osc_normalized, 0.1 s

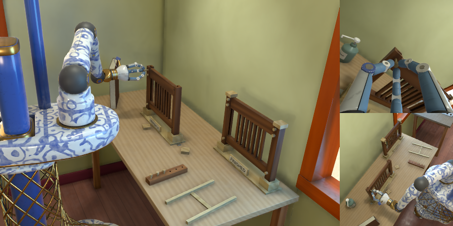R 455 511 982, 99 13 2, 12 -96 26, 12, tips 0 -14 146, 12 7 146, -13 7 146. Base. Camera -12 -1296 1635, 30 85 -44, 95 -32 4

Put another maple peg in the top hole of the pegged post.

[-0.031, -0.002, -0.003, -0.002, 0.013, 0.000, 0.79, 0.000, 0.000, 0.000, 0.000, 0.000, 0.000, 0.000, 0.000, 0.000, 0.000, 0.000, 0.000]
